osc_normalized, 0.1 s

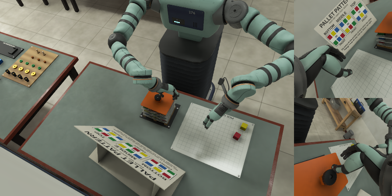R 497 65 146, 0 0 -100, -44 90 0, 37, tips 22 16 104, 17 67 105, 3 66 105. L 557 281 176, -6 -14 -99, -94 35 1, 38, tips 13 -14 104, 18 -65 106, 4 -65 105. Base. Camera 1018 314 1008, -46 -32 -83, -44 89 -11

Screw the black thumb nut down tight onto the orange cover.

[0.068, -0.014, -0.006, 0.000, 0.000, 0.000, 0.08, -0.017, 0.001, 0.000, 0.000, 0.000, 0.000, 0.000, 0.000, 0.000, 0.003, 0.000, -0.002, 0.000, 0.000, 0.000, 0.06, 0.000, 0.000, 0.000, 0.000, 0.000, 0.000, 0.000, 0.000, 0.000, 0.000, 0.000, 0.000]
